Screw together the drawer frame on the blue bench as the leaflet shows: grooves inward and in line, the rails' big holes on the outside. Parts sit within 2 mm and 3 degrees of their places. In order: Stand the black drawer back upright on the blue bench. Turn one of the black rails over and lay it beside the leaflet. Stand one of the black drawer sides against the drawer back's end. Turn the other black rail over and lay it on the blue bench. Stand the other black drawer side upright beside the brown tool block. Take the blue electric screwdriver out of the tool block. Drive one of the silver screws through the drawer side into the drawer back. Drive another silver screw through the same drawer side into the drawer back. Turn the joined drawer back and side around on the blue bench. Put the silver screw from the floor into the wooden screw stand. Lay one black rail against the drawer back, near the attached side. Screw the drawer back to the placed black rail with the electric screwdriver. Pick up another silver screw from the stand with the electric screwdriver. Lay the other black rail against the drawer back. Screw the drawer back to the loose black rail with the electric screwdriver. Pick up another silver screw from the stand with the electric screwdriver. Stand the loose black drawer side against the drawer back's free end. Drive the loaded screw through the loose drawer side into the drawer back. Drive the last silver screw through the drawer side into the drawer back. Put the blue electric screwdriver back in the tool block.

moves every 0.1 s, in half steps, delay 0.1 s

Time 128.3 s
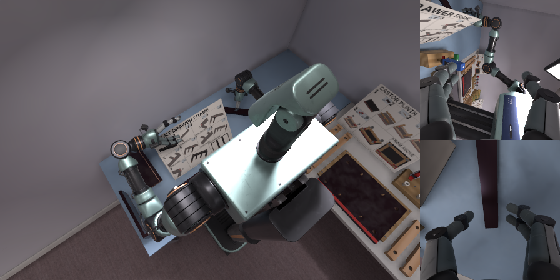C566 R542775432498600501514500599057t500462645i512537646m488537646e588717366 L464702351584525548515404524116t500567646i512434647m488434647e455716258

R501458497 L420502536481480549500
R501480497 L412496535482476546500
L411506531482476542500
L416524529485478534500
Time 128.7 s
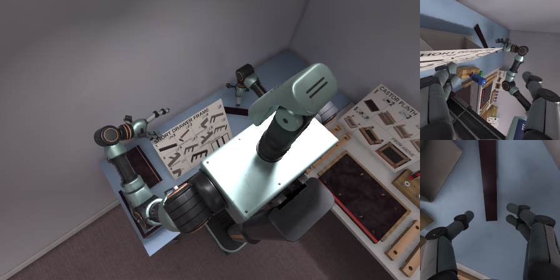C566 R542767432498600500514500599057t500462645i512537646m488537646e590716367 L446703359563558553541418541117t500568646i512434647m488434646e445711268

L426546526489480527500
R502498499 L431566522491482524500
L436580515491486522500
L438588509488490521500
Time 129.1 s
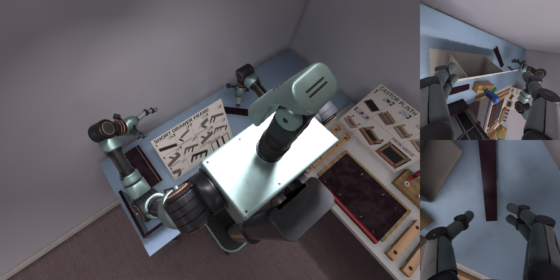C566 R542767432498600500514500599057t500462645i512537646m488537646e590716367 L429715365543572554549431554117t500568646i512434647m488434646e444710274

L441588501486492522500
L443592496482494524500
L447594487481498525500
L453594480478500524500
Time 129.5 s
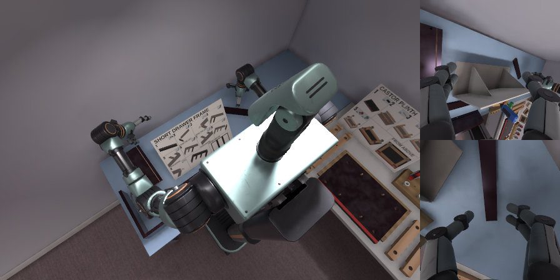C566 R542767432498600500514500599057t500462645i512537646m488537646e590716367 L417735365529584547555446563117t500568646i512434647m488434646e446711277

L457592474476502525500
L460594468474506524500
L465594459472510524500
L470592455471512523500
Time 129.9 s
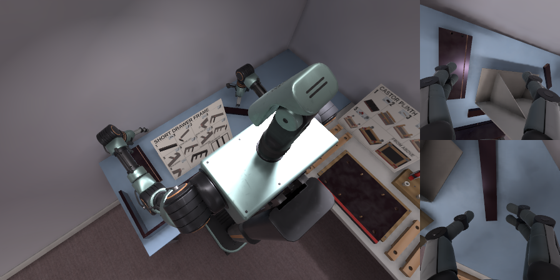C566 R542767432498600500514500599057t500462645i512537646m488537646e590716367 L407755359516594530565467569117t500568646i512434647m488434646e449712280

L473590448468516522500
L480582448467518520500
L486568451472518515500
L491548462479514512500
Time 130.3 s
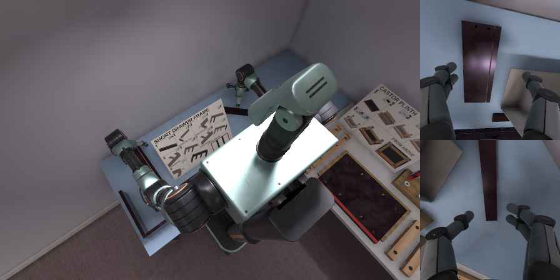C566 R542767432498600500514500599057t500462645i512537646m488537646e590716367 L402771350505599510575489566117t500568646i512434647m488434646e452712284

L494524478488508508500
L499510489
hold
hold
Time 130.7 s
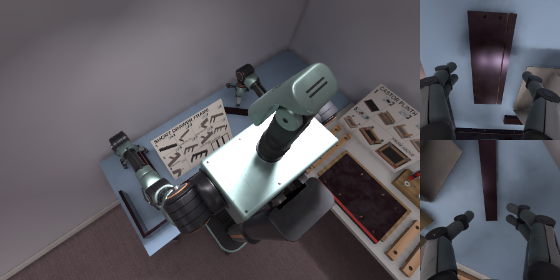C566 R542767432498600500514500599057t500462645i512537646m488537646e590716367 L400778344500600500579500561117t500568646i512434647m488434646e453713285

L499510498
L498524496
L496542495
L493556494
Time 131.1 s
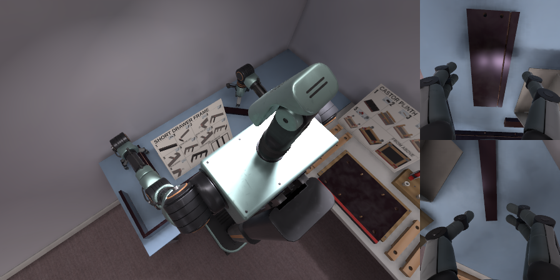C566 R542767432498600500514500599057t500462645i512537646m488537646e590716367 L400782344500600500579500561117t500568646i512434647m488434646e453713285

L496558495500498500500
L498550496
L501538497
L501522497
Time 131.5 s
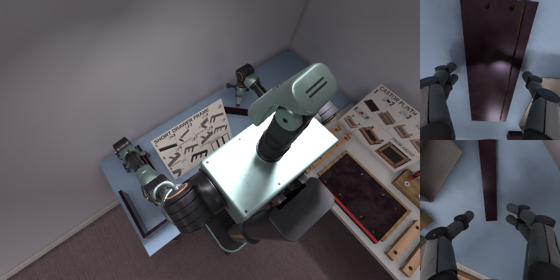C566 R542767432498600500514500599057t500462645i512537646m488537646e590716367 L399794343500600499579500562117t500568646i512434647m488434646e452711288

L501508497
hold
L502498499
hold
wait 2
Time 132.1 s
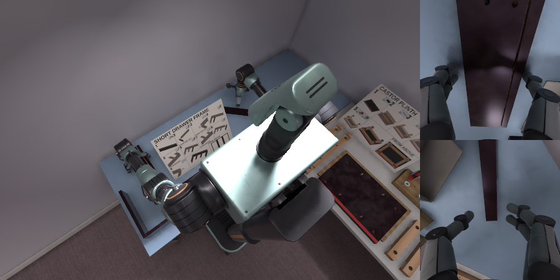C566 R542767432498600500514500599057t500462645i512537646m488537646e590716367 L399796343500600500579500562117t500568646i512434647m488434646e451710290

Lt500495500i500503500m500505500
Lt500494500i500504500
Lm500505500
Li500504500m500505500
Lt500503500i500504500m500505500
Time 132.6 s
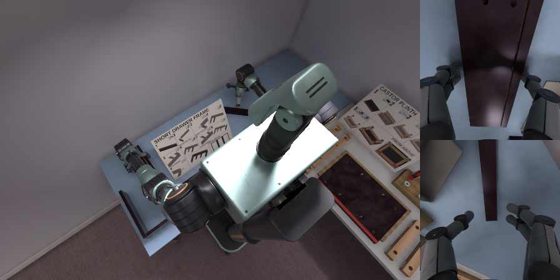C566 R542767432498600500514500599057t500462645i512537646m488537646e590716367 L399796343500600500579500562107t500562646i512438647m488439646e451710290

Lm500505500
Li500504500m500505500
Li500504500m500506500
Li500504500m500506500
Li500504500m500506500
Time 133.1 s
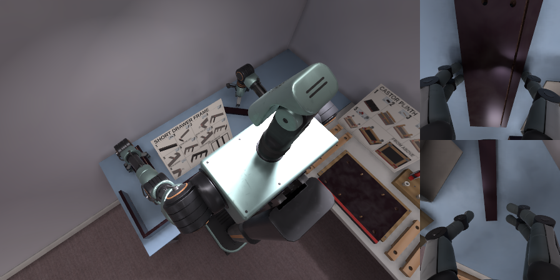C566 R542767432498600500514500599057t500462645i512537646m488537646e590716367 L399796343500600500579500562105t500566646i512442647m488446646e451710290

Li500504500m500506500
Li500504500m500500501
Li500505500m500499500
Li500505500
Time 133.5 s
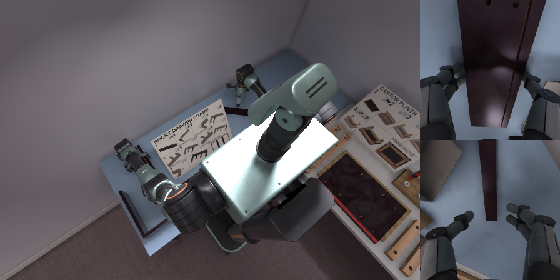C566 R542767432498600500514500599057t500462645i512537646m488537646e590716367 L399796343500600500579500562101t500566646i512446647m488450646e451710289

Li500505500
Li500505500
Li500505500
Lt500498500i500501500m500501500
Lt500476501i500512500m500514500
Lt500458498i500525498m500527498
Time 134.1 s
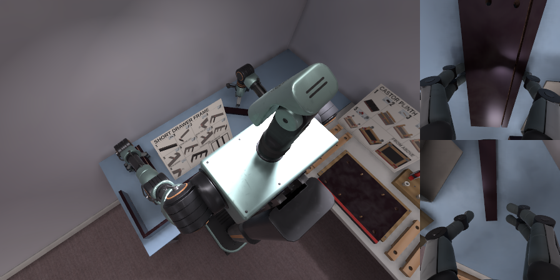C566 R542767432498600500514500599057t500462645i512537646m488537646e590716367 L399796343500600500579500562098t500565646i512451646m488449646e451710290

Lt500447492i500537493m500536494
Lt500450493i500539493m500537494
Lt500450491i500541492m500539493
Lt500450492
hold
L501496497
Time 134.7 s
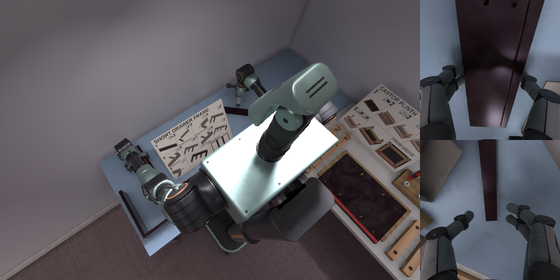C566 R542767432498600500514500599057t500462645i512537646m488537646e590716367 L399796343500600499579500562092t500560645i512451646m488451646e451710290

L501488497
L501474497
L501452497
L504432494
L508412489
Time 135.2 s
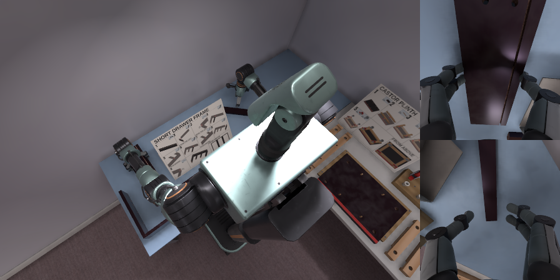C566 R542767432498600500514500599057t500462645i512537646m488537646e590716367 L399792343500600500579500562092t500560645i512451646m488451646e452711287

L514404482500500500500
L514398478
L511394477500504500500
L498408481498516501500
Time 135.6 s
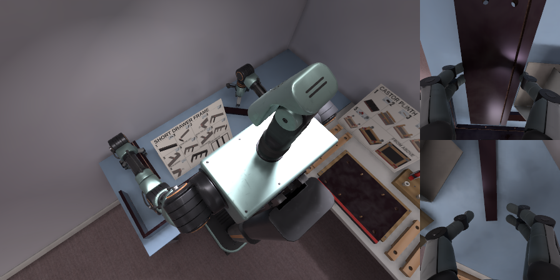C566 R542767432498600500514500599057t500462645i512537646m488537646e590716367 L401773340499600500579500562092t500560645i512451646m488451646e454714280

L482422486499532503500
L457442494501552506500
L439460498500566509500
L428466498498576510500
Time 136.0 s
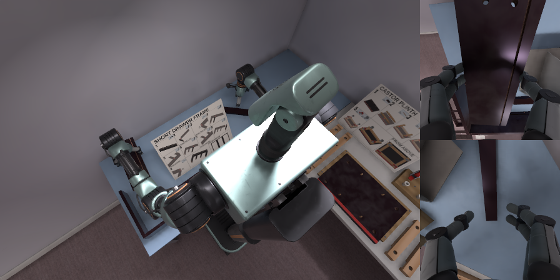C566 R542767432498600500514500599057t500462645i512537646m488537646e590716367 L398757338497600501590502543092t500560645i512451646m488451646e450713277

L428468497496576511500
L427466495494578512500
L426462493494578512500
L429460490493578512500
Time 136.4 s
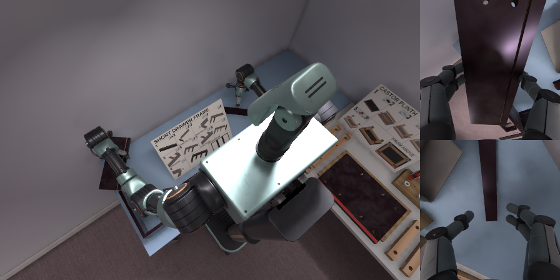C566 R542767432498600500514500599057t500462645i512537646m488537646e590716367 L382751338490599502599510489092t500560645i512451646m488451646e441707278

L428458488493576514500
L430458487491574513500
L439460487491566513500
L453468489492552511500
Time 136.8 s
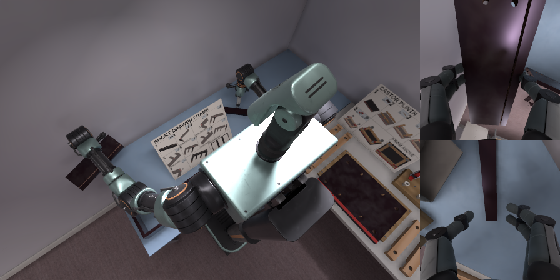C566 R542767432498600500514500599057t500462645i512537646m488537646e590716367 L366743336483599504578516439092t500560645i512451646m488451646e433701279

L472478491494536507500
L488486494497516504500
hold
hold
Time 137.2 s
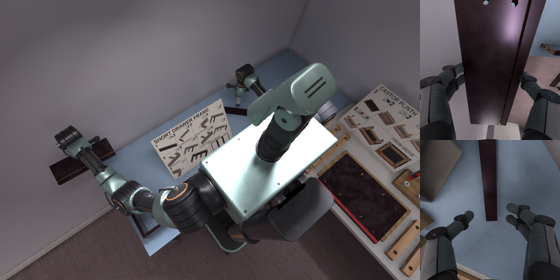C566 R542767432498600500514500599057t500462645i512537646m488537646e590716367 L359739334480598505557516420092t500560645i512451646m488451646e429697279

hold
hold
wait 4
B497499500
L504496498 B487498500
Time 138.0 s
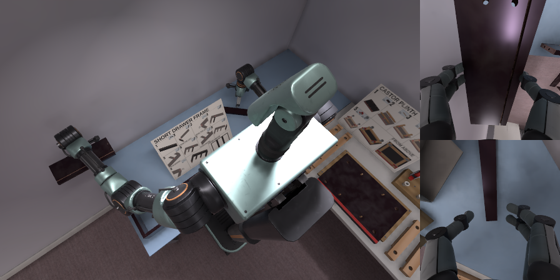C566 R542767432498600500514500599057t500462645i512537646m488537646e590716367 L359739334480598505557516420092t500560645i512451646m488451646e429697279

L505494497 B473496499
B459494498
L514486487501502502500 B448492497
B441491497
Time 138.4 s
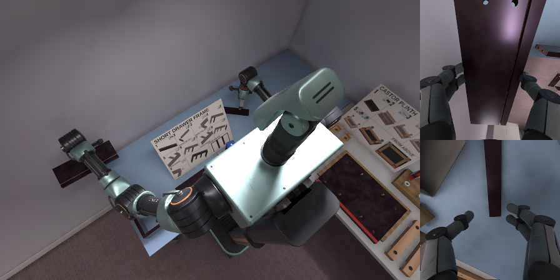C566 R548768426498600500514500599057t500462645i512537646m488537646e598716360 L365740329480598505557516420092t500560645i512451646m488451646e436697271

B436491497
B438491497
B443492497
B450492497
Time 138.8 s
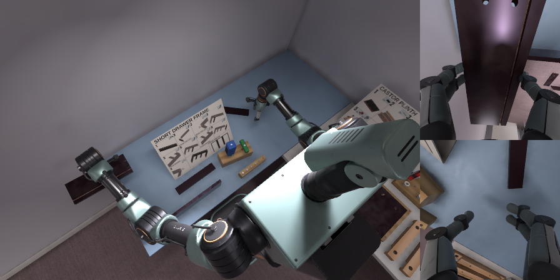C566 R570767407498600501515500599057t500462645i512537646m488537646e616716342 L385738311479598506556517419092t500560645i512451646m488451646e454697255

B462494498
B475496499
B488499500
hold
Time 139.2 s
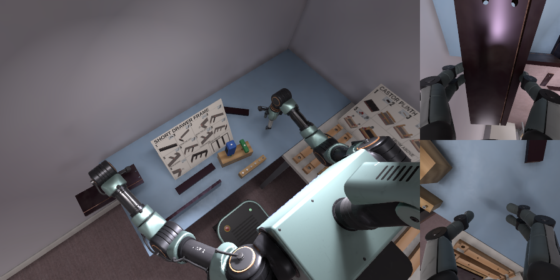C566 R583767395498600501515500599057t500462645i512537646m488537646e628716330 L398738300480598506555517418092t500560645i512451646m488451646e466697244

hold
hold
hold
hold
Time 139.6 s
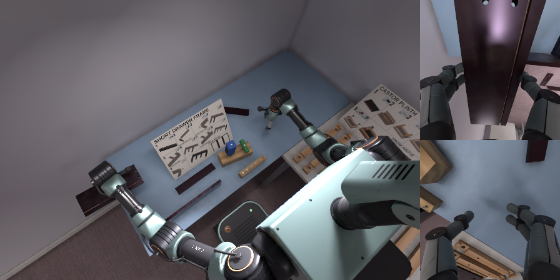C566 R582768395498600500515500599057t500462645i512537646m488537646e628716329 L396739301480598506555516418092t500560645i512451646m488451646e467697244

hold
hold
hold
hold
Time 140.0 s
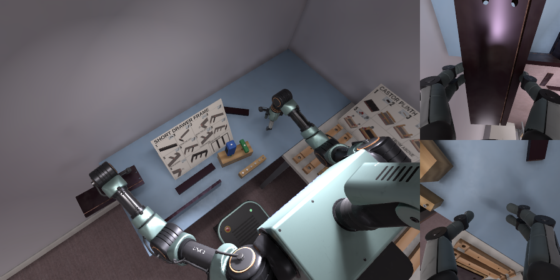C566 R583767394498600500515500599057t500462645i512537646m488537646e629716329 L398738299480598506555517418092t500560645i512451646m488451646e467697243

hold
R493492499499504503500t500505500i500495500m500495500 L510492506502504499500
R480484500501508506500 L521488517504510498500
R461474505499512512500m500495500 L532482536505518496500
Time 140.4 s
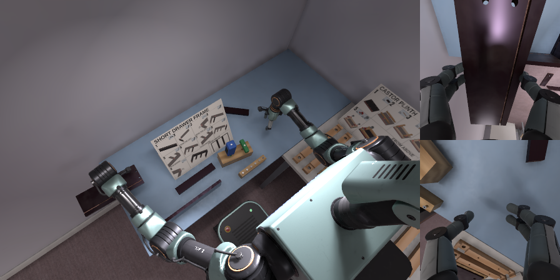C566 R582767395497600500516500599056t500463645i512536646m488536646e629716329 L397739300480598506555516418092t500560645i512451646m488451646e467697243

R444466509499516516500t500504500i500495500m500495500 L542480551506524495500
R432460510498520519500t500501500i500499500m500499500 L548474564508530494500
R429456509496520520500t500510498i500492499m500492499 L550474565510532493500
R431450508496520520500t500503500i500497500m500497500 L554468563510534493500
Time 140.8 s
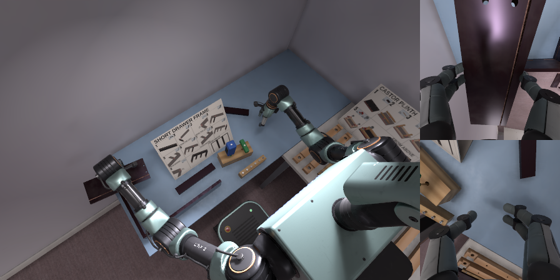C566 R570761396487599500527503596045t500468645i512531646m488531646e623715332 L405735311486598514541519411092t500560645i512451646m488451646e469698248

R432448506496520520500t500512497i500490498m500490498 L557466559511534495500
R431444504494518520500t500498501i500501500m500501500 L559462559512534497500
R435444502494518520500i500502501m500502501 L556462558512532497500
R435442502494518520500 L558462557512534497500
